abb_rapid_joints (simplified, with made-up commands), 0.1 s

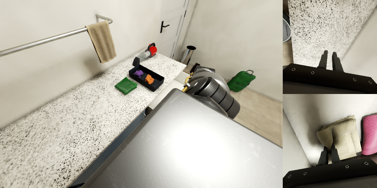R joints 23 68 -120 91 5 -25 -81, 84 -530 38, 0 -5 -100, 1 -100 5, 11. L joints 123 58 -117 142 -63 -15 84, 457 295 517, 47 -17 -87, 88 11 46, 16. Torso joints 806. Base. Head -48 52. Camera 101 -56 908, 41 -46 -79, -74 -67 0
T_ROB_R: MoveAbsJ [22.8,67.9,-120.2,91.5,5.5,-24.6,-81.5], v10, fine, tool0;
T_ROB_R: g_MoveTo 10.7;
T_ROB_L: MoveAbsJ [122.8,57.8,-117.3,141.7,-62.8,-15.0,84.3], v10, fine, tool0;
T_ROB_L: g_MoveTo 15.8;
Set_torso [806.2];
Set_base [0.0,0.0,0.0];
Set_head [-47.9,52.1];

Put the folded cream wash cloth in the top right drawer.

T_ROB_R: MoveAbsJ [22.6,67.4,-120.2,90.7,5.6,-24.1,-81.3], v40, fine, tool0;
T_ROB_R: g_MoveTo 7.1;
Set_base [0.1,0.0,0.0];
Set_head [-47.7,52.1];
